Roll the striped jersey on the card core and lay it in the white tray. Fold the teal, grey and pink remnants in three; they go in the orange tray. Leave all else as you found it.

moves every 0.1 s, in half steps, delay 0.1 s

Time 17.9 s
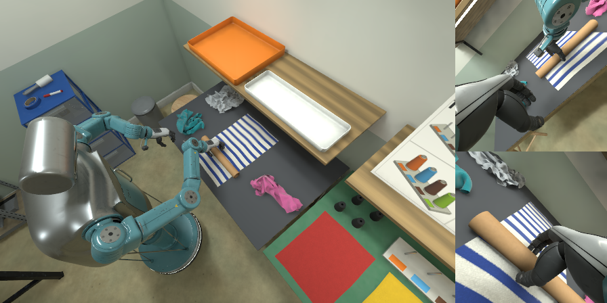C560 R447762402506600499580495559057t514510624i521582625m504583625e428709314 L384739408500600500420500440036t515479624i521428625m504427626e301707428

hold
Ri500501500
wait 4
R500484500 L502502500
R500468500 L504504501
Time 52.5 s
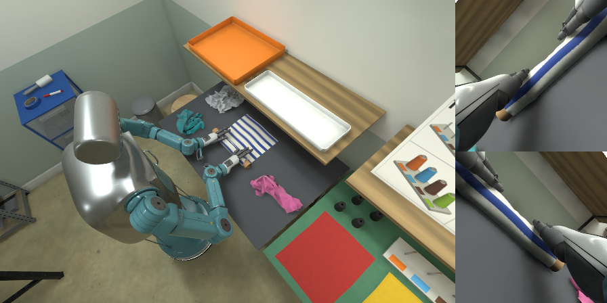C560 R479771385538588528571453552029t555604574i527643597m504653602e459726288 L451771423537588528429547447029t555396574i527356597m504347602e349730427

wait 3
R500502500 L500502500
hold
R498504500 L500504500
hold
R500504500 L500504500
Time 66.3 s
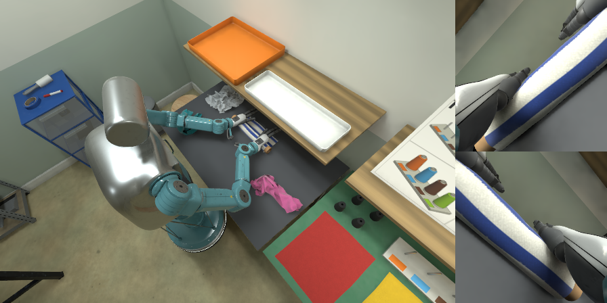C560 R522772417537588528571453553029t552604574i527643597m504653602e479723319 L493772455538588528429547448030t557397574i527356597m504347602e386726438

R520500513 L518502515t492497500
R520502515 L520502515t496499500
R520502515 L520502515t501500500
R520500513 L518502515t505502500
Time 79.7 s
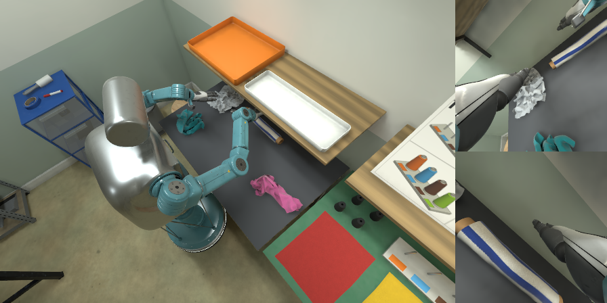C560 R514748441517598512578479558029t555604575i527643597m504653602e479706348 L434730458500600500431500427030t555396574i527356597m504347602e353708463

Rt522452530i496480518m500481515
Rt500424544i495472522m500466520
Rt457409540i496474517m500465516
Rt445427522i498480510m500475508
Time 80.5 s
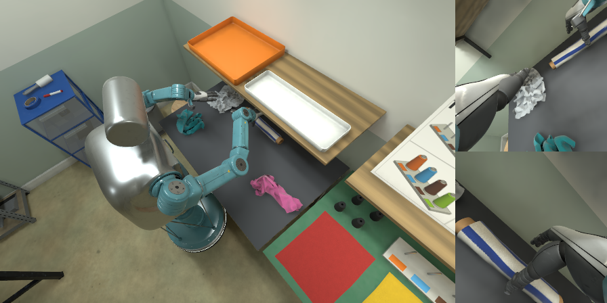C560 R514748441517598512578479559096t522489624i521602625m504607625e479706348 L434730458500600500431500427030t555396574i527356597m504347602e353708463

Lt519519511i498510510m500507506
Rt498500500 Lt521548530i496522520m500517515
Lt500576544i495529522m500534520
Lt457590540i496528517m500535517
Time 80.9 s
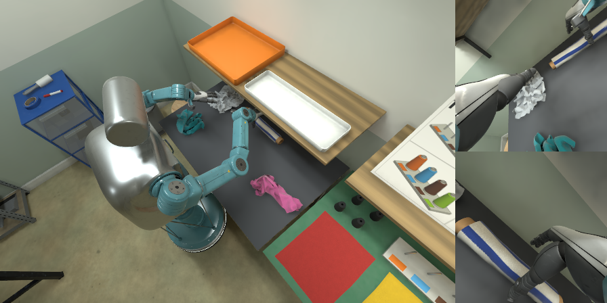C560 R514748441517598512578479558096t515488623i521601626m504606625e479706348 L434730458500600500431500427045t576425593i524371611m504358612e353708463

Lt442572522m500526509
Lt457544505m500515503
Lt481520497
Lt490508498
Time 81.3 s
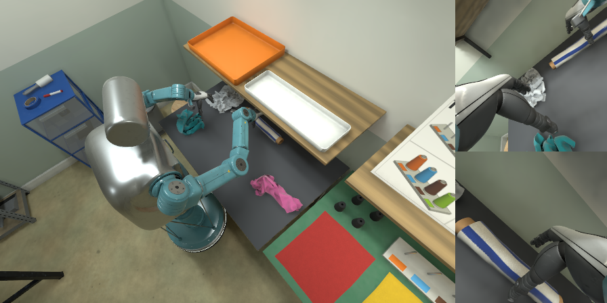C560 R514748441517598512578479558096t515488623i521601626m504606625e479706348 L434730458500600500431500427096t523507625i521394624m504392625e353708463

hold
R500502500t500505501i500497500m500494500
R502506498t500511501i500492500m500489500
R502514498t500508501i500492499m500488500
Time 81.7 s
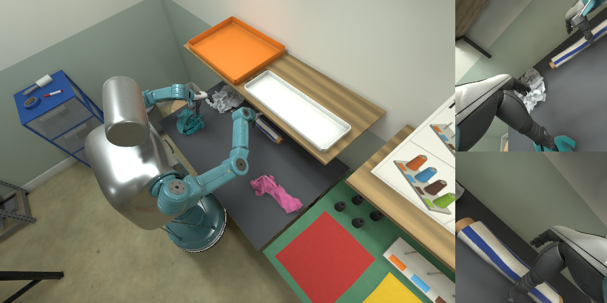C560 R514748441517598512578479559095t515491624i521598627m504603625e479706348 L434730458500600500431500427096t515512623i521394624m504393625e353708463

R504518497t500506500m500495500
R503522496t500504500i500501499m500496500
R504526499t500505500i500500501m500498500
R502528500t500512501i500493501m500495500e498500500
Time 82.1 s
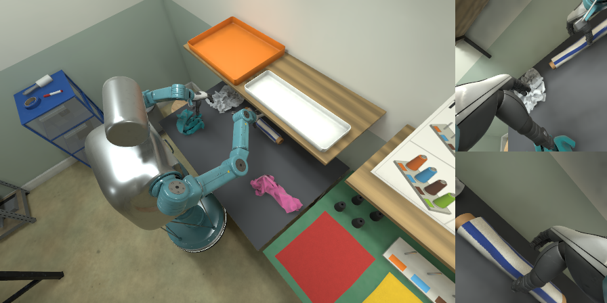C560 R515752441517598512578479559079t515500624i521593625m505594625e478707348 L434730458500600500431500427096t515512623i521394624m504393625e353708463

R502528500t500503500i500498500m500499500e498500502
R504526501502500500500t500498500i500501499
R502524502
R502520500
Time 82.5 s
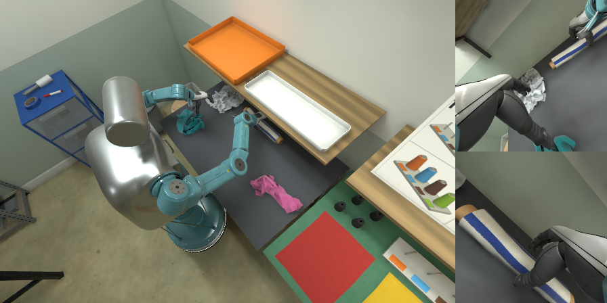C560 R515758441517598513578479558073t515503625i521591626m505592625e477708348 L434730458500600500431500427096t515512623i521394624m504393625e353708463

R500516500i500501500
R500510502e501494504
hold
hold
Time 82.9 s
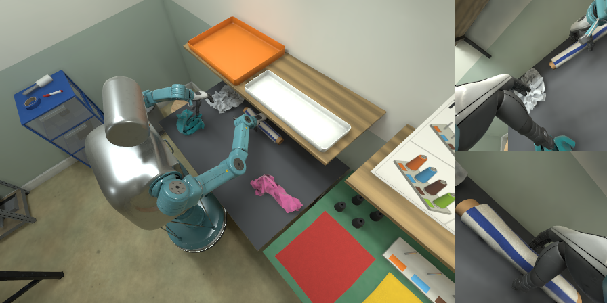C560 R515761441517598513578479558076t515502625i521592625m505592625e476707349 L434730458500600500431500427096t515512623i521394624m504393625e353708463

hold
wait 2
Rt500503500i500495500m500496500
Rt500509500i500490500m500490500
Rt500511500i500488500m500488500
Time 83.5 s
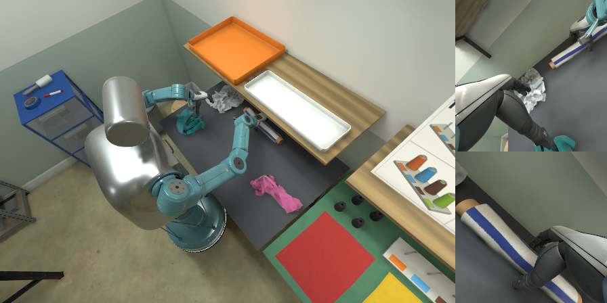C560 R515761441517598513578479558068t515504625i521588625m505588625e476707349 L434730458500600500431500427096t515512623i521394624m504393625e353708463

Rt500510500i500488500m500488500
Rt500510500i500488500m500488500
Rt500510500i500488500m500488500
Rt500510500i500488500m499488500
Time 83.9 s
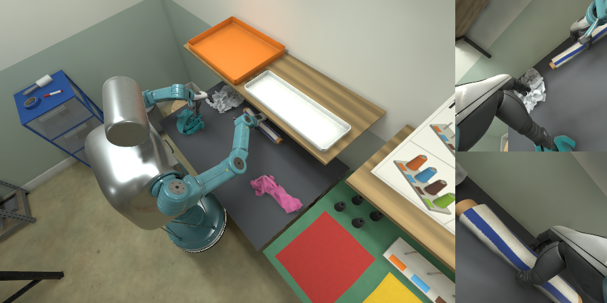C560 R515761441517598513578479558044t515515625i521575626m505574626e476707349 L434730458500600500431500427096t515512623i521394624m504393625e353708463

R500502498t500499500i500499500m500494500
Rt500507499i500494499m500496499
Rt501516497i500489497m500493497
Rt501523495i500485496m500491496
Rm500491497
Rt501523496
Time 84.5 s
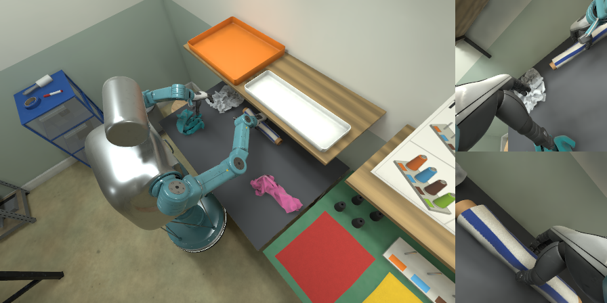C560 R516761441517598513578479558043t516514625i521572625m504572626e477707349 L434730458500600500431500427096t515512623i521394624m504393625e353708463

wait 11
R498490498498500502500
R497478496
R495466493
R492464487
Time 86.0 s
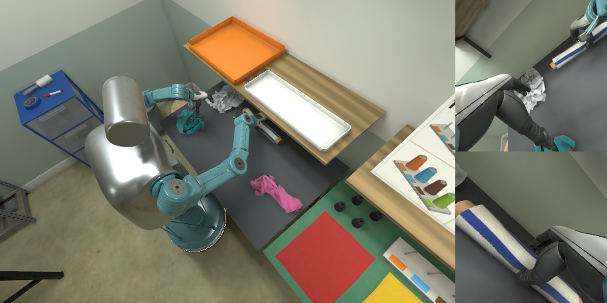C560 R515758441516598512579480558043t515514625i521572625m504572626e478707347 L434730458500600500431500427096t515512623i521394624m504393625e353708463

R487470476
R486478466498500500500
R484482453
R481486445
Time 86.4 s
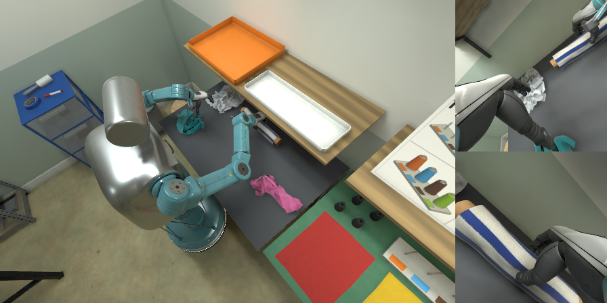C560 R512752435516598512578480559043t515514625i521572625m504572626e482710339 L434730458500600500431500427096t515512623i521394624m504393625e353708463

R480490437
R481490433
R479490431e519510432
R479490429
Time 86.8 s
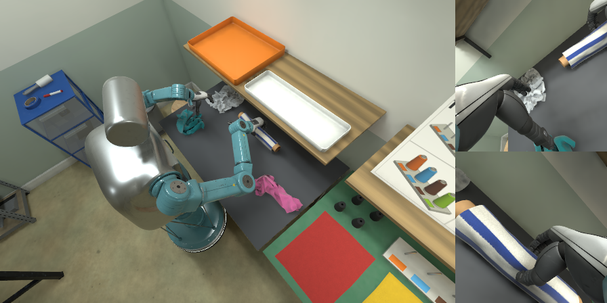C560 R509749421516598512578480559043t515514625i521572625m504572626e486714326 L434730458500600500431500427096t515512623i521394624m504393625e353708463

R481490431
R480490435
R480486439500500500500
R482486441
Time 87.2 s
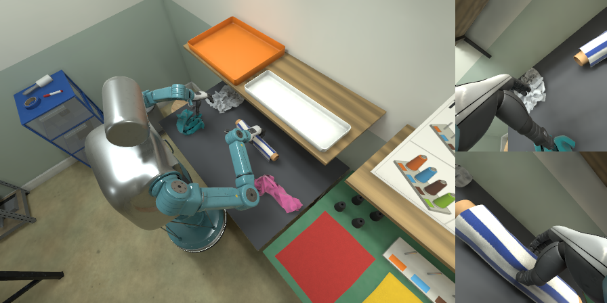C560 R504747407516598512578480559042t515514625i521571625m504572626e488715312 L434730458500600500431500427096t515512623i521394624m504393625e353708463

R481484443500500498500
R481484443
R482484441e505490448
R482482441500500500500e507488446
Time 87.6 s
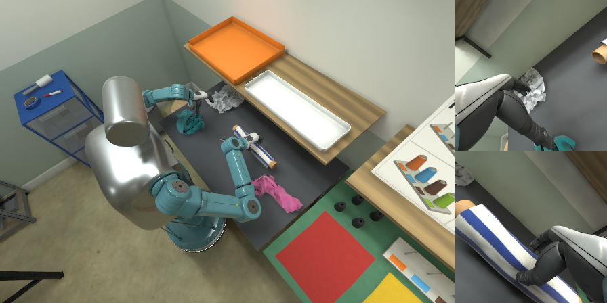C560 R501744394518598513578478559042t515514625i521571625m504572626e489714301 L434730458500600500431500427096t515512623i521394624m504393625e353708463

R481484443e503488448
R481484445500500498500e501490450
R483482447
R484484451500500500500
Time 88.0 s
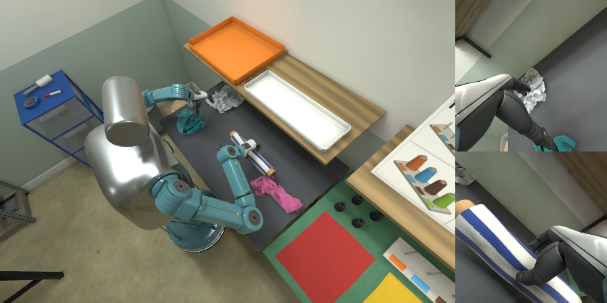C560 R497740382519597514578477559042t515514625i521571625m504572626e490712290 L434730458500600500431500427096t515512623i521394624m504393625e353708463

R489488464
R491492475500500500500
R496494487
hold
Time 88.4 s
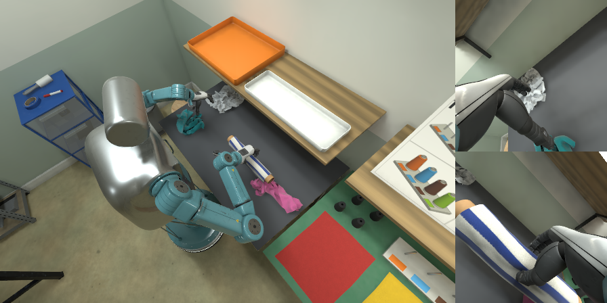C560 R495738375519597514578476559042t515514625i521571625m504572626e489710285 L434730458500600500431500427096t515512623i521394624m504393625e353708463

hold
hold
hold
hold
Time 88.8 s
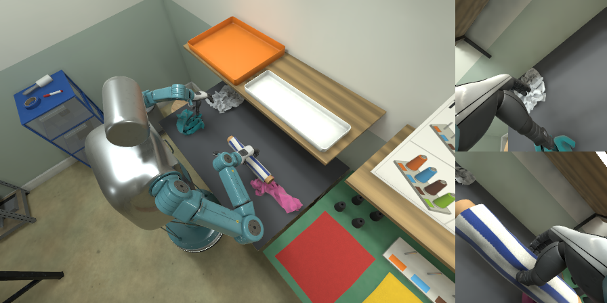C560 R495737375519597514578477559042t515514625i521571625m504571626e489710285 L434730458500600500431500427096t515512623i521394624m504393625e353708463

hold
hold
R500500500
hold
hold
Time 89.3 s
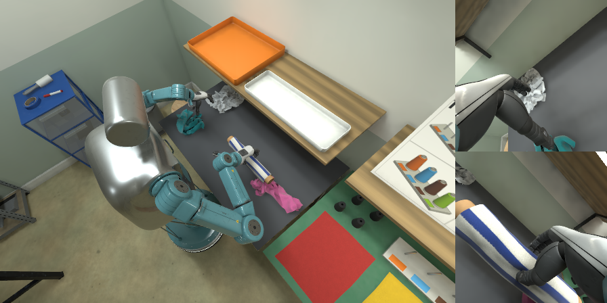C560 R495738375519597514578477559042t515514625i521571625m504571626e489710285 L434730458500600500431500427096t515512623i521394624m504393625e353708463

hold
hold
hold
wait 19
B498500500
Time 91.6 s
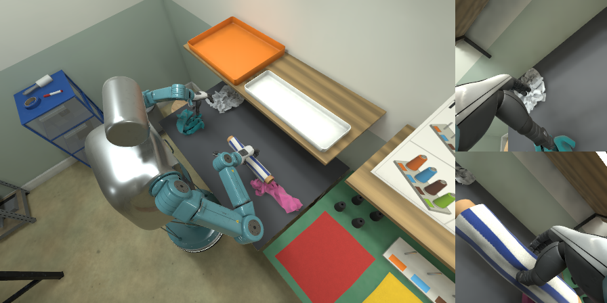C560 R495738375519597514578477559042t515514625i521571625m504571626e489710285 L434730458500600500431500427096t515512623i521394624m504393625e353708463

B497500500
B495500500
B494500500
B493500500
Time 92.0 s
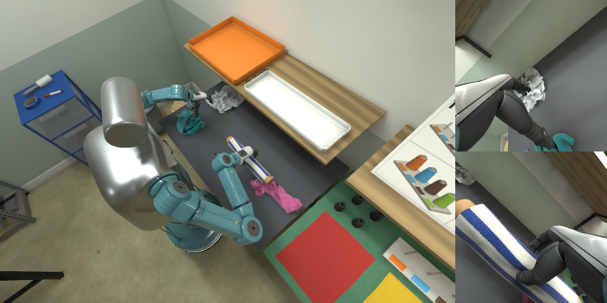C560 R493738374519597514578477559042t515514625i521571625m504571626e488710284 L433730457500600500431500427096t515512623i521394624m504393625e351708461

B493500500
B492500500
B491500500
B490500500
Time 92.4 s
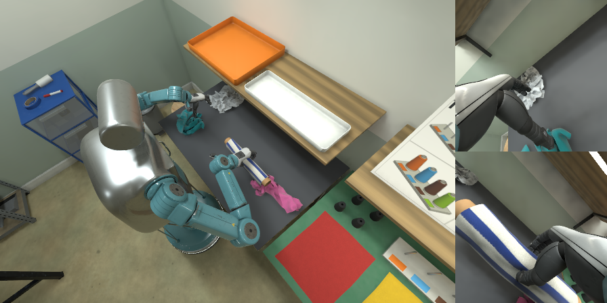C560 R491738372519597514578477559042t515514625i521571625m504571626e485710281 L430730455500600500431500427096t515512623i521394624m504393625e348708459

B489500500
B489500500
B490500500
B491500500
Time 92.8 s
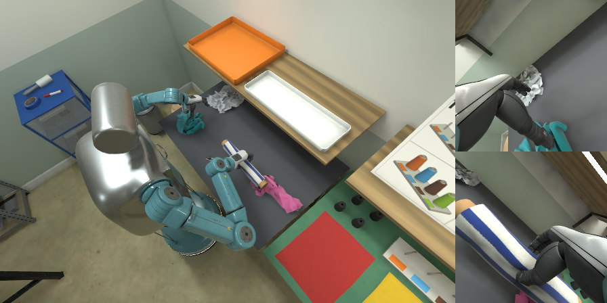C560 R487738369519597514578477559042t515514625i521571625m504571626e481710279 L426730452500600500431500427096t515512623i521394624m504393625e344708456

B491501500
B492501500
B492500500
B493500500
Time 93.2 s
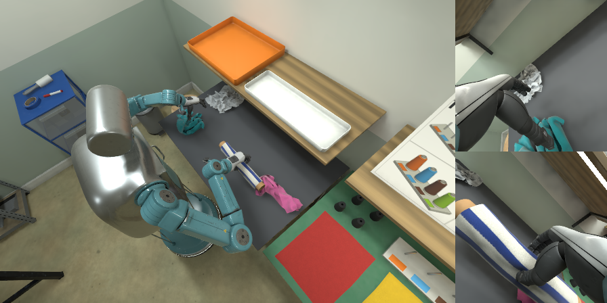C560 R483738367519597514578477559042t515514625i521571625m504571626e478710277 L423730450500600500431500427096t515512623i521394624m504393625e341708454

B495500500
R500500500 B496500500
hold
B499500500
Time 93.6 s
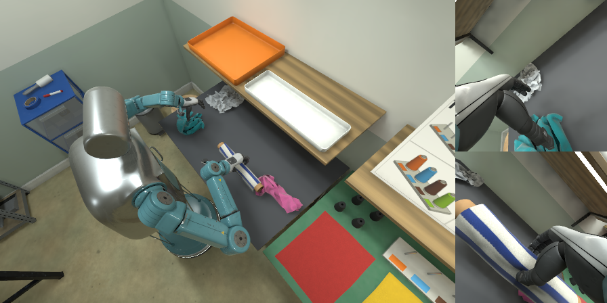C560 R482738365519597514578477559042t515514625i521571625m504571626e477710275 L422730449500600500431500427096t515512623i521394624m504393625e340708453

B498500500
B496500500
B496500500
hold
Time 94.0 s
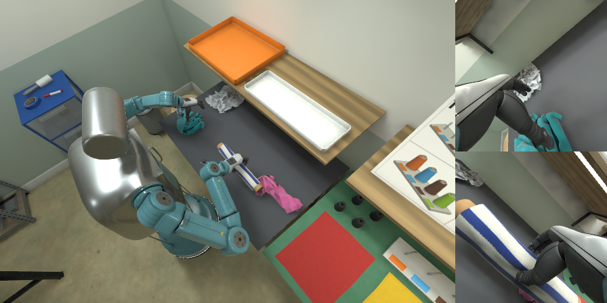C560 R481738365519597514578477559042t515514625i521571625m504571626e476710275 L421730448500600500431500427096t515512623i521394624m504393625e339708453

hold
hold
hold
hold
